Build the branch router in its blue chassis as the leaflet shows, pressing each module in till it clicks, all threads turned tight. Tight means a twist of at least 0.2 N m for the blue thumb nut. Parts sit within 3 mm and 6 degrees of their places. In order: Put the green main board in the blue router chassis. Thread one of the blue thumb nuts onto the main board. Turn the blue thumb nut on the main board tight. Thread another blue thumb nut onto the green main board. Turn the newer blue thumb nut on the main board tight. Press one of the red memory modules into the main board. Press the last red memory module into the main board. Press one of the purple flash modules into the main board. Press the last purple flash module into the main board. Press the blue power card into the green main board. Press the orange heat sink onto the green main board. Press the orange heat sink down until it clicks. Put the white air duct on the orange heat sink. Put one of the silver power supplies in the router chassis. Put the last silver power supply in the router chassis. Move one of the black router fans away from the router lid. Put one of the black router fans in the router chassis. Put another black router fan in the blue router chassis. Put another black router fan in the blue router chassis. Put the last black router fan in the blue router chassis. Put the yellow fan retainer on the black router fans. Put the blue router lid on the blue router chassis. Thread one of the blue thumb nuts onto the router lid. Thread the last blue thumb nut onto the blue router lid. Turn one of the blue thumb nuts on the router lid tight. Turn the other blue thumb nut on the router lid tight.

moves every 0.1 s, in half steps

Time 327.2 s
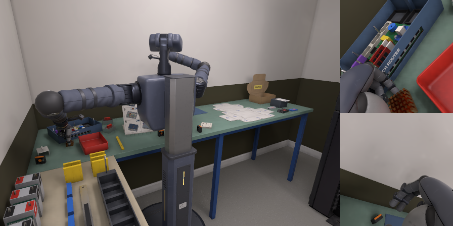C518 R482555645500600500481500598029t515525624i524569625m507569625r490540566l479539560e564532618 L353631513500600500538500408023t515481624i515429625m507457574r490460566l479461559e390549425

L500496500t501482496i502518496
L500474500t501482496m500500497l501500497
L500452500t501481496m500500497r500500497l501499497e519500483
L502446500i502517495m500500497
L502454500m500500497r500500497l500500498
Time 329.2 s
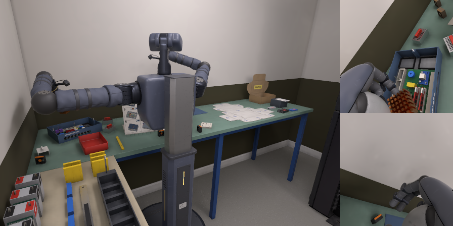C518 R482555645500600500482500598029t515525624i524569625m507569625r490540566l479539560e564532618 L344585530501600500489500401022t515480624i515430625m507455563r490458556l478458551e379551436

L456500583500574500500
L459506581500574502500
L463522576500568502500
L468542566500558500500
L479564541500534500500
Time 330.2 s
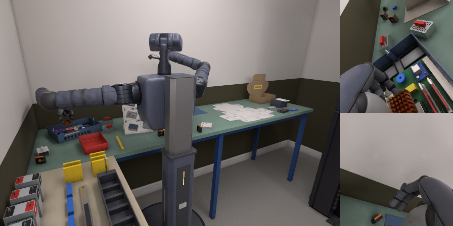C518 R482555645500600500481500598029t515525624i524569625m507569625r490540566l479539560e564532618 L333615550500600499432499426022t515480624i515430625m507455563r490458556l478458551e361559473

L500562502
L502544500
L500522498
hold
hold
hold
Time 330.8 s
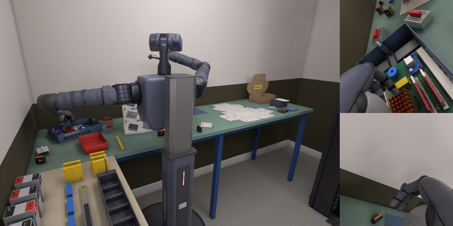C518 R482555645500600500481500598029t515525624i524569625m507569625r490540566l479539560e564532618 L333623550500600499432499426022t515480624i515430625m507455563r490458556l478458551e361561474

L500502500
L500506500
L500510500
L500510500
L500510500
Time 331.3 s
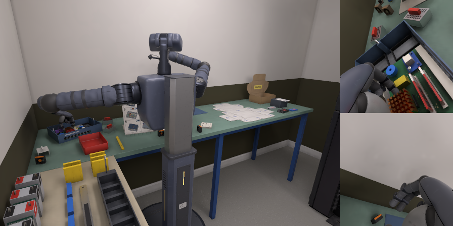C518 R482555645500600500481500598029t515525624i524569625m507569625r490540566l479539560e564532618 L333625550500600499433499426022t515480624i515430625m507455563r490458556l478458551e361562474

L500510500
hold
hold
L500502500t501486497i501513497r500499500
Lt500495499i500504499r500499500
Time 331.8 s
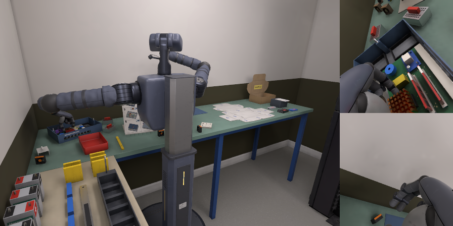C518 R482555645500600500481500598029t515525624i524569625m507569625r490540566l479539560e564532618 L333626550500600499433499426022t515480624i515430625m507455563r490457556l478458551e361562475

Lt500501500i500499500r500501500
Lt500502500i501498500r500501500
Lt500503500i501497500
Lt500503500i500497500
hold
Lt500501500i500498500m500501505r500502502l500501501
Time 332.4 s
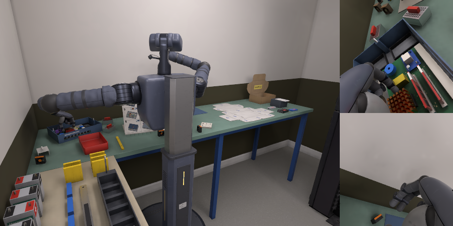C518 R482555645500600500481500598029t515525624i524569625m507569625r490540566l479539560e564532618 L333626550500600499433499426028t515484624i515426625m507455563r490458556l478458551e361563475

L502498500t500499500i500498500m500501506r500501506l501502505
L502488500m500500507r500501505l500502504
L500480500m500500506
L500476498r500500502l500500502
L500480498m499500503r500500502
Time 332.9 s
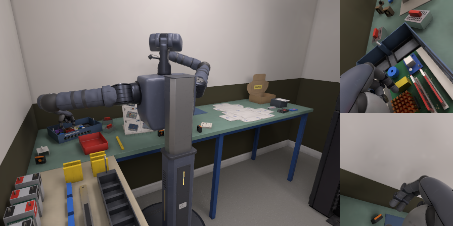C518 R482555645500600500481500598029t515525624i524569625m507569625r490540566l479539560e564532618 L333623550500600499432499426027t515483624i515424625m507457572r490460562l478460556e361562474

L500488500
Lm500500502r500500502l500500502
Lm500500501r500500502
hold
Lt500496500i500504500r500500502l501501502
Lt500488500i500512500
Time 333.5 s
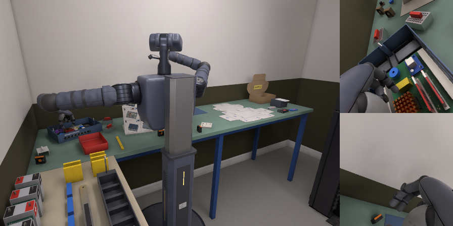C518 R482555645500600500481500598029t515525624i524569625m507569625r490540566l479539560e564532618 L333622550500600499433499426025t515481624i515426625m506456574r490460565l478461559e361561474

Lt500496500i500504500
Lt500499500i500502500
Lt500497500i500504500
Lt500496500i500505500
Li500505500
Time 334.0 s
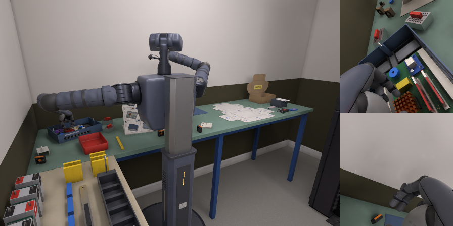C518 R482555645500600500481500598029t515525624i524569625m507569625r490540566l479539560e564532618 L333622550500600499433499426013t515474624i515434626m506456574r490460566l479461559e361561474

Lt500498499i500503499
Lt501491498i501509498m500500498r500500498l500500499
Lt500498500i500502500m501500500r499500500l500499500
Lt501493499i501507499m500500499r500500499l500500499
Lt499503501i499496501m500500501r500500501l500500501
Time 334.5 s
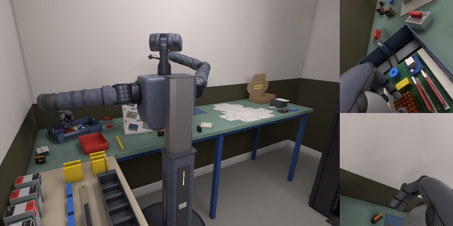C518 R482555645500600500481500598029t515525624i524569625m507569625r490540566l479539560e564532618 L333622550500600499433499426003t516467623i516441625m506456573r490460565l479461559e361561474

hold
L498508498m500500501
L496516498
L498520500
L498522500
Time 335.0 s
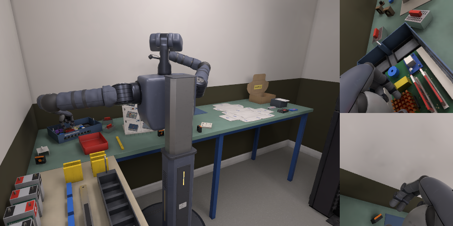C518 R483555644499600500481500598029t515525624i524569625m507569625r490540566l479539560e564532618 L333623550500600500433500426009t515472624i516438625m506456574r490460566l478461560e361562474

L498530498t500499500i499498500
L498536498i499497501
L496536498
L496534498i499496501
L494520498t501497500i499495501
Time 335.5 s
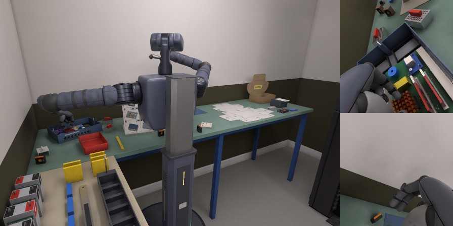C518 R483555644499600500481500598029t515525624i524569625m507569625r490540566l479539560e564532618 L333623550499600500433500426010t515472624i515438624m506456574r490460566l478461560e361562474

L496502498
L496490500t501497500i499495502
L498480500
L502480500t500501500i500500501
Li501502499
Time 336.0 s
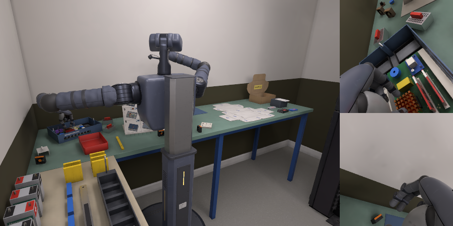C518 R482555645500600500481500598029t515525624i524569625m507569625r490540566l479539560e564532618 L333620550500600499433499426010t515470624i515433627m506456574r490460566l478461560e361561474

hold
L498500500i500502499
L500498500
L510486505500494500500
L521472511502488500500
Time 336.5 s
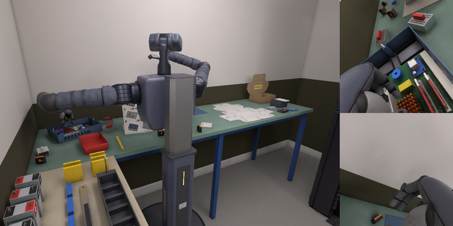C518 R482555645500600500481500598029t515525624i524569625m507569625r490540566l479539560e564532618 L334619551500600499435499424009t515471624i515436625m506456574r490460566l478461560e361561473

L537470520502478500500
L544478525500470500500
L541486523500474500500
L529492516500482500500
L515496509500490500500
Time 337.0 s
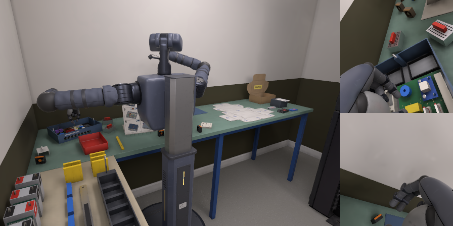C518 R482555645500600500481500598029t515525624i524569625m507569625r490540566l479539560e564532618 L343614556500600499451499413009t515471624i515436625m506456574r490460566l478461560e362559466

hold
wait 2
Lt500501501i500498501m500500501
Lt500510502i500489502m499501510
Lt500524502i503474502m498488533
Lt500531500i507466499m497459547
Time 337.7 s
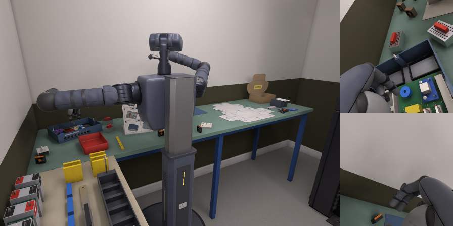C518 R482555645500600500481500598029t515525624i524569625m507569625r490540566l479539560e564532618 L343614556500600499452499412025t515480626i516424628m506457587r490460566l478461560e363558466

Lt500531497i505475498m500445539
Lt500521496i506484497m502455518
Lt500511497i503492498m502476502
Lm501486500
Lm500492500
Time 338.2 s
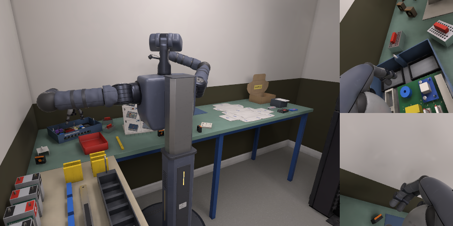C518 R482555645500600500481500598029t515525624i524569625m507569625r490540566l479539560e564532618 L343614556500600499452499412096t515512623i523395625m506399625r490460566l478461560e363558466

L500486500t500492501i500510501m500511500
L500458500t500484502i500512501m500511500
L500424500t500485501i500513500m500511499
L502392498t500488500i500510500m500511500
L499386488500486500500t500490500i500511500m500512500
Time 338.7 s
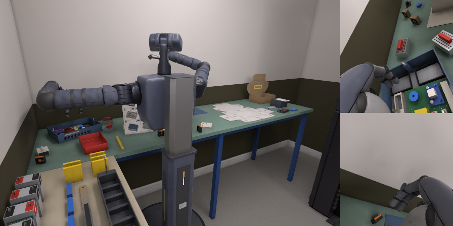C518 R482555645500600500481500598029t515525624i524569625m507569625r490540566l479539560e564532618 L343599556500600500452499412071t515496625i523410625m506409625r490460566l478461560e363556466

L496402468500462500500t500488500i500512500m500512500
L491434447500442500500t500488500i500511500m500512500
L490468433500428500500t500490500i500512500m500512500
L489490429500422500500t500491500i500512500m500512500
L490498431500422500500t500491500i500513500m500512500e546494415
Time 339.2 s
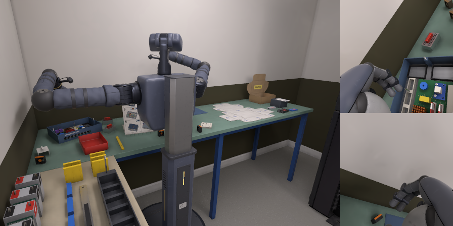C518 R482555644500600500481500598029t515525624i524569625m507569625r490540566l479539560e564532618 L341584542499600499504499400036t515480625i523428626m506429626r490460566l478461560e370552447

L490500433502422500500t500490500i500506500m500505500e545498431
L490500433502422498500t500494500i500505500m500505500
L488502431500422498500t500496499i500504499m500503499l500500499
L488500431500422500500t500497500i500502500m500503500l501500500
L490500431500420500500t500495499i500503499m500502499
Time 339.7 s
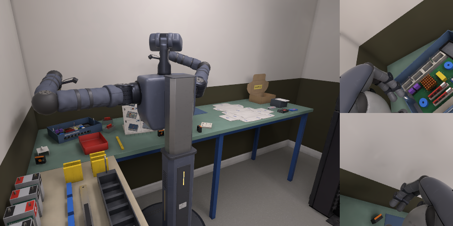C518 R482555645500600500481500598029t515525624i524569625m507569625r490540566l479539560e564532618 L338584524500600500569500427018t515471624i523438625m506438625r490460566l479461559e382550431

L490500433500420500500t501489497i500505498m500504498r500500497l500500498e524492477
L488500433500422500500t500499500i501500500m501500500r499500500l499500500e517498483
L488500433500422498500i500498501r500500501l500500501e509498493
L488500431500420498500m500498501
L488500431498420500500l501500500
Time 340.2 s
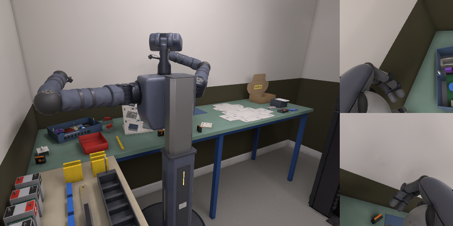C518 R482555645500600500481500598029t515525624i524569625m507569625r490540566l479539560e564532618 L336584505500600501600500492014t515468624i524438625m507438625r490460566l479461560e387548427

L490502431498422500500t500501500
L490504433500424498500
L490520439500430498500
L491546449498440498500e491502507
L494558466498458498500
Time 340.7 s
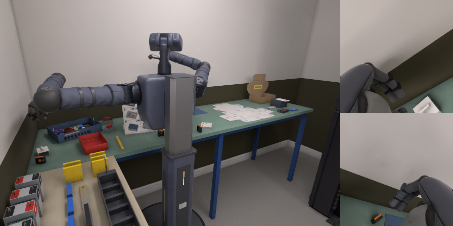C518 R482555645500600500481500598029t515525624i524569625m507569625r490540566l479539560e564532618 L333588488500600501583500555015t515468624i523438625m506438625r490460566l479461559e387547428

L497552484498480500500
L500536496
L502516500500500500500
hold
hold
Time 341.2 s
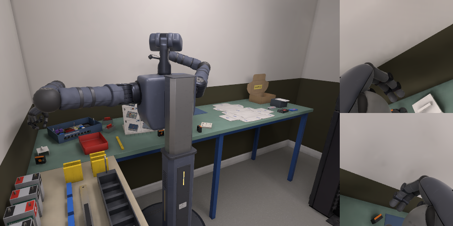C518 R482555645500600500482500598029t515525624i524569625m507569625r490540566l479539560e564532618 L333596486500600500578500562015t515469624i523438625m506438625r490460566l479461559e386546428

hold
L490520497500498498500
L482542495500496498500
L484550497
L492550497
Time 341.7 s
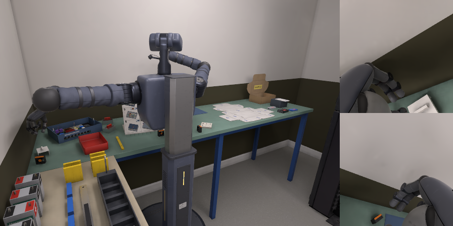C518 R482555645500600500481500598029t515525624i524569625m507569625r490540566l479539560e564532618 L330605485501600500577499564015t515469624i523438625m506438625r490460566l479461559e385546429

L498548498
L500546500
L500546500
L500548500
L500548500
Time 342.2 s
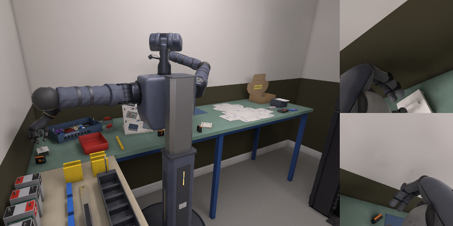C518 R482555645500600500481500598029t515525624i524569625m507569625r490540566l479539560e564532618 L330618485501600500577499564015t515469624i523438625m506438625r490460566l479461559e383546431

L502546500
L502540500
L500534500
L500522500
Le500508498
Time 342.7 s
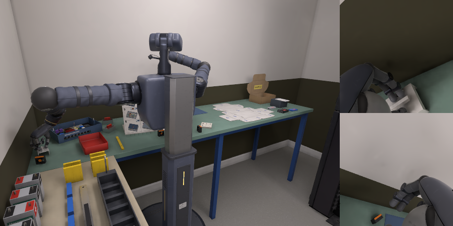C518 R482555645500600500481500598029t515525624i524569625m507569625r490540566l479539560e564532618 L330627485500600500577500564015t515469624i523438625m506438625r490460566l479461559e381547434

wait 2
L500500500
Lt500496500i500504500m500503500
Lt500495500i500505500m500504500
Li500505500m500504500
Lt500496500i500506500m500504500
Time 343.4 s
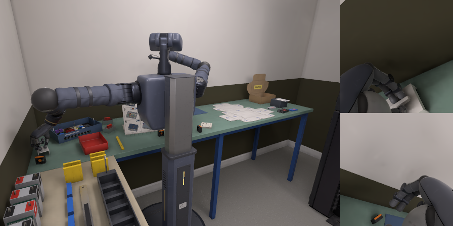C518 R482555645500600500481500598029t515525624i524569625m507569625r490540566l479539560e564532618 L330626485501600500577499564007t515464624i523442626m506442625r490460566l479461559e381548433

Lt500496500i500506500m500504500
Lt500496500i500506499m500504500
Lt500501500i500500499m500505500
Lt500496499i499504499m500501500
Lt501489496i499506498m500503498r500500498l500500499
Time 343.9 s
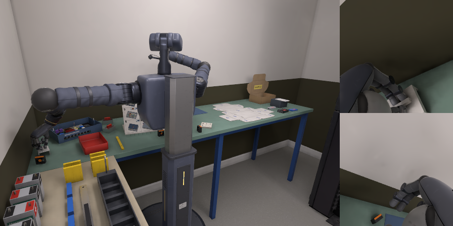C518 R482555645500600500481500598029t515525624i524569625m507569625r490540566l479539560e564532618 L330626485501600500577499564003t515464625i524446626m506446626r490460566l479461559e381548433

Lt502482493i498509497m500505496r500500497l500500497
L500496500t502481493i498509496m499507496l501500497
L500474500r500500497
L500452500r500500497l501499497
L500446500i498509497
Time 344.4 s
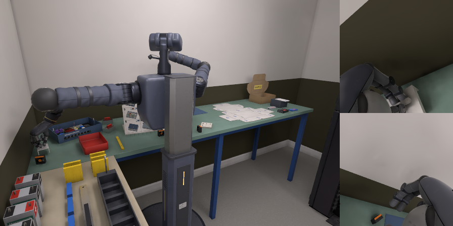C518 R482555645500600500481500598029t515525624i524569625m507569625r490540566l479539560e564532618 L330621485501600500577499564001t515462624i524447625m505445625r490460562l479461556e382547432

L500454498r500500497
L500474500r500500497l500500498
hold
Li497510496r500499497l500500498
hold
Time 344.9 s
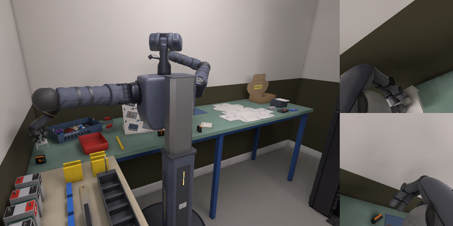C518 R482555645500600500481500598029t515525624i524569625m507569625r490540566l479539560e564532618 L330615485501600500577499564001t515462624i524447626m505445625r491459558l479460552e384547431

L500494500
L500470500r499499499l500499499
L500440500
L500406500
L502384504500504500500r500498499l500499500e506504494
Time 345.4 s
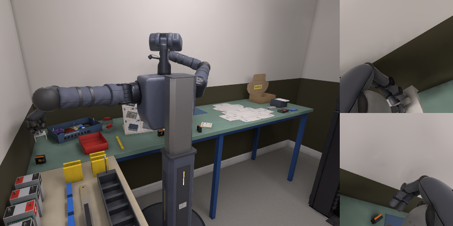C518 R482555645500600500481500598029t515525624i524569625m507569625r490540566l479539560e564532618 L330600485500600500577499564001t515462624i523447626m505445625r490458556l479459551e385546429

L503392520500526500500e504506496
L501418540500552500500e504504496
R500500500 L500454554500570500500e506502494
L502484560500578498500e509506491
L502498562502580498500e509508491
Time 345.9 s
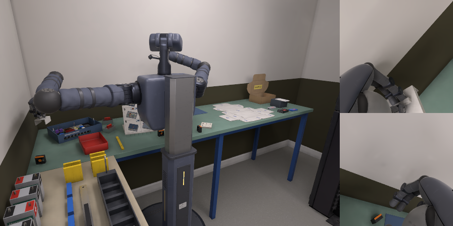C518 R482555645500600500481500598029t515525624i524569625m507569625r490540566l479539560e564532618 L330585498501600500599499514001t515462624i523447626m505445625r490457556l478458551e387547428

L502502562502580500500e507508492
L502500562504580500500e502510496
L502502562504582498500
L502502562504582498500
L502502562504580500500
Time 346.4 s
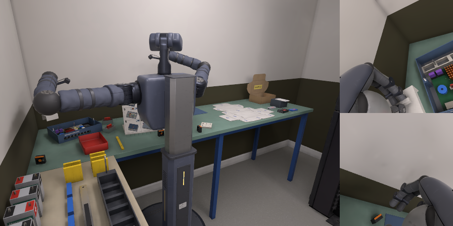C518 R482555645500600500481500598029t515525624i524569625m507569625r490540566l479539560e564532618 L331585514502600500582498443001t515462624i523447626m505445625r490457556l478458551e386549428

L502500562504580500500
L502500564504580500500
L502500562504580500500
L502502562502580500500
L502502562502580500500
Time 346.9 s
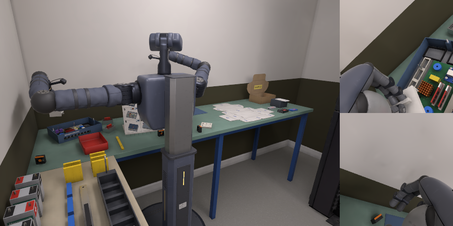C518 R482555645500600500481500598029t515525624i524569625m507569625r490540566l479539560e564532618 L331585531503600501522500402001t515462624i523447626m505445625r490457556l478458551e376551439

L502500562504582500500
L502500560504582500500
L502502560504580500500
L502514560504576500500
L502532554504568502500
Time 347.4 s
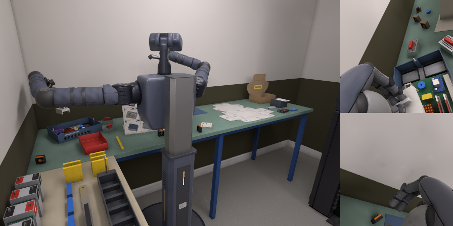C518 R482555645500600500482500598029t515525624i524569625m507569625r490540566l479539560e564532618 L332587548505600502451504413001t515462624i523447626m505445625r490457556l478458551e363554464

L502560536504546502500
L501582516502524500500
L500592502500508500500e497512508
L500588498
L500570498
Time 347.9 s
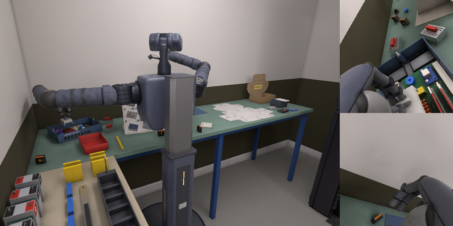C518 R482555644500600500481500598029t515525624i524569625m507569625r490540566l479539560e564532618 L332609551505600502438504422001t515462624i523447626m505445625r490457556l478458551e361558473

L502552500
L500528500
L500508500
hold
hold
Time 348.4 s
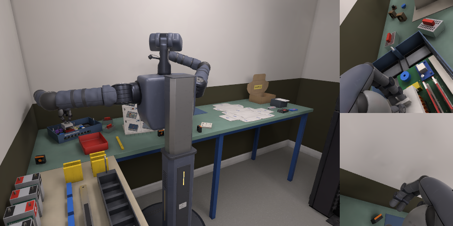C518 R482555645500600500481500598029t515525624i524569625m507569625r490540566l479539560e564532618 L332614551504600502438504422001t515462624i523447626m505445625r490457556l478458551e361559473

L500502500500502502500
L500506500
L502512500500502502500
L502514500
L500516500
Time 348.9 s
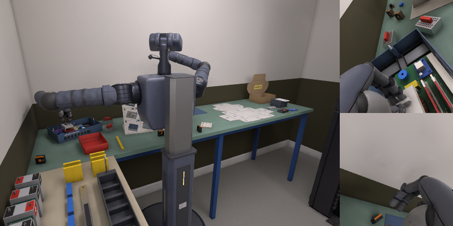C518 R482555645500600500481500598029t515525624i524569625m507569625r490540566l479539560e564532618 L332617551503600502437503423001t515462624i523447626m505445625r490457556l478458551e361560474

L500516500
L500518500
L500516500
L500516500
L500514500
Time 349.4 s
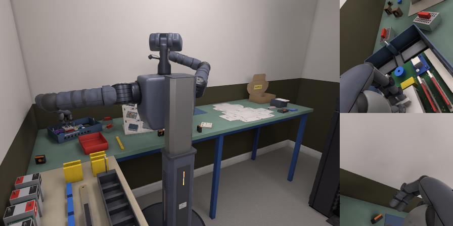C518 R482555645500600500481500598029t515525624i524569625m507569625r490540566l479539560e564532618 L332621551503600502437503423001t515462624i523447626m505445625r490457556l478458551e361561474

L500510500
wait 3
Lt501491497i499505498m500504498
Lt501500500i500501500m500501500
Lt500502500i500498500m500498500
Lt500502500i500497500m500497500
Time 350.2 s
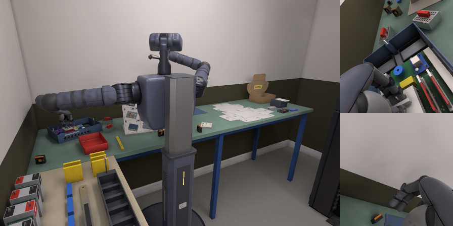C518 R482555645500600500481500598029t515525624i524569625m507569625r490540566l479539560e564532618 L332622551503600502437503423004t515464624i524445626m505444625r490457556l478458551e361561475

Lt500503500i500496500m500496500
Lt500503500i500496500m500496500
Lt500504500m500498500
hold
hold
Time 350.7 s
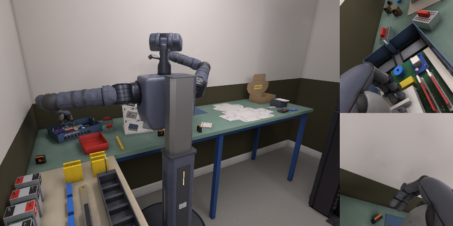C518 R482555645500600500481500598029t515525624i524569625m507569625r490540566l479539560e564532618 L332622551503600502437503423012t514468624i524441626m505440625r490457556l478458551e361561475

hold
L500488500
L500466500
L500452500t500499500i500497500r500502503l500502502
L500454498i500498499m500499500r500503504l501503503
L502468498m501499500r500502507l501502505
